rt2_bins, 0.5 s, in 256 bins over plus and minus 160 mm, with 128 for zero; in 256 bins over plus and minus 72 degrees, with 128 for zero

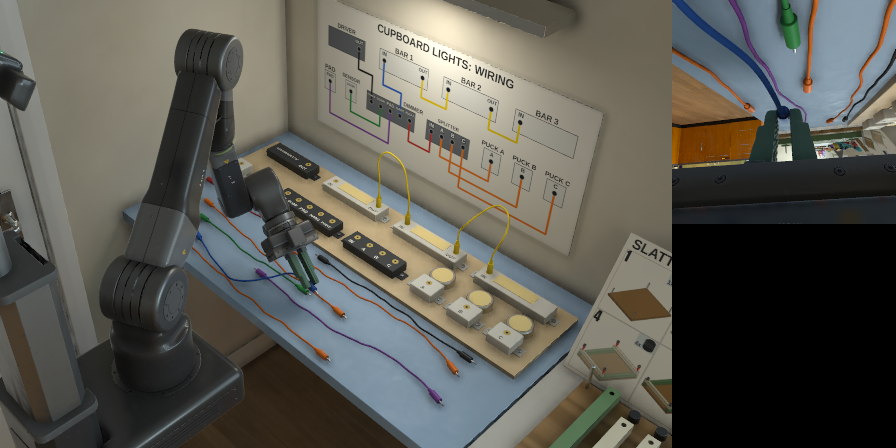R 435 -29 70, -11 -74 -66, 99 -16 1, 11. Camera -469 -955 1233, 57 54 -61, 69 -72 1

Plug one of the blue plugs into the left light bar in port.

0 176 208 152 169 120 79 255
